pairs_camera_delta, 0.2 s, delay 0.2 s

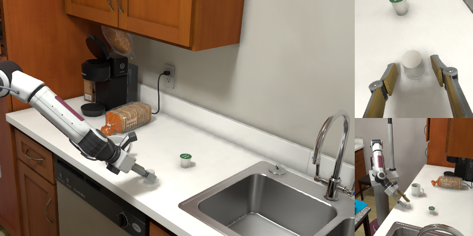R -114 198 1555, 54 44 72, 65 33 -68, 61. Camera 819, 6 -92 -38

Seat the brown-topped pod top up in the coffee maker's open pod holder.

position x=+9 y=+7 z=+11 rotation rx=+0.0 ry=+0.2 rz=-0.1
